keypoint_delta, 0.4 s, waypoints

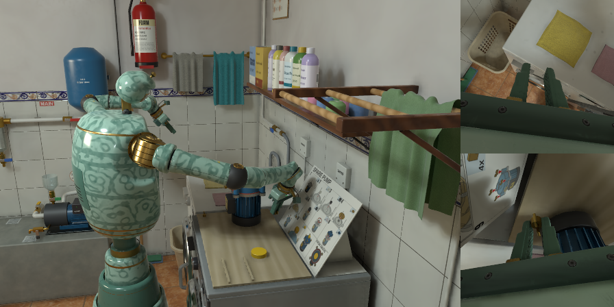R 189 717 1561, -26 92 28, -72 1 -70, 15. L -321 501 2137, 55 79 28, 47 -1 -88, 22. Base. Camera 797, 0 28 96, 100 0 0

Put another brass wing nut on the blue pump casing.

R475428428525492516537492553 L500500499 B500500500
